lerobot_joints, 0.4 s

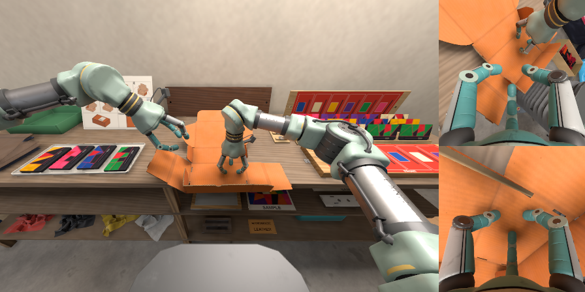R joints 91 18 -87 86 -126 113 31, 530 -48 17, 0 0 -100, -100 0 0, 45, tips 0 -31 146, 26 15 145, -26 16 146. L joints 113 50 -96 105 -81 71 -66, 505 134 179, 19 -59 -78, -22 -80 55, 40, tips 0 28 146, 24 -14 146, -24 -14 146. Torso joints 252. Base. Head 0 37. Camera 109 3 452, 80 0 -61, 0 -100 0
{"right_j1.pos": 91.4, "right_j2.pos": 17.5, "right_j3.pos": -87.3, "right_j4.pos": 85.8, "right_j5.pos": -126.3, "right_j6.pos": 113.5, "right_j7.pos": 30.7, "right_grip.pos": 32, "right_thumb_x.pos": 0.0, "right_thumb_y.pos": -30.9, "right_thumb_z.pos": 145.7, "right_index_x.pos": 26.0, "right_index_y.pos": 14.8, "right_index_z.pos": 145.4, "right_middle_x.pos": -26.0, "right_middle_y.pos": 15.7, "right_middle_z.pos": 145.6, "left_j1.pos": 112.7, "left_j2.pos": 50.5, "left_j3.pos": -96.3, "left_j4.pos": 105.3, "left_j5.pos": -81.1, "left_j6.pos": 71.0, "left_j7.pos": -66.1, "left_grip.pos": 28, "left_thumb_x.pos": 0.0, "left_thumb_y.pos": 27.9, "left_thumb_z.pos": 146.3, "left_index_x.pos": 24.2, "left_index_y.pos": -14.0, "left_index_z.pos": 146.4, "left_middle_x.pos": -24.3, "left_middle_y.pos": -14.1, "left_middle_z.pos": 146.4, "t1.pos": 252.4, "forward.pos": 0.0, "left.pos": 0.0, "turn_left.pos": 0.0, "pan.pos": 0.0, "tilt.pos": 37.2}

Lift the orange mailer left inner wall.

{"right_j1.pos": 90.1, "right_j2.pos": 17.5, "right_j3.pos": -88.0, "right_j4.pos": 85.7, "right_j5.pos": -127.0, "right_j6.pos": 112.8, "right_j7.pos": 31.2, "right_grip.pos": 47, "right_thumb_x.pos": 0.0, "right_thumb_y.pos": -37.3, "right_thumb_z.pos": 147.9, "right_index_x.pos": 39.6, "right_index_y.pos": 25.3, "right_index_z.pos": 149.5, "right_middle_x.pos": -34.1, "right_middle_y.pos": 18.7, "right_middle_z.pos": 149.6, "left_j1.pos": 118.3, "left_j2.pos": 34.5, "left_j3.pos": -105.0, "left_j4.pos": 110.0, "left_j5.pos": -97.8, "left_j6.pos": 69.4, "left_j7.pos": -6.0, "left_grip.pos": 28, "left_thumb_x.pos": 0.0, "left_thumb_y.pos": 28.0, "left_thumb_z.pos": 146.3, "left_index_x.pos": 23.6, "left_index_y.pos": -14.5, "left_index_z.pos": 146.4, "left_middle_x.pos": -23.6, "left_middle_y.pos": -13.5, "left_middle_z.pos": 146.8, "t1.pos": 251.8, "forward.pos": 0.1, "left.pos": 0.1, "turn_left.pos": 0.0, "pan.pos": -0.1, "tilt.pos": 37.2}
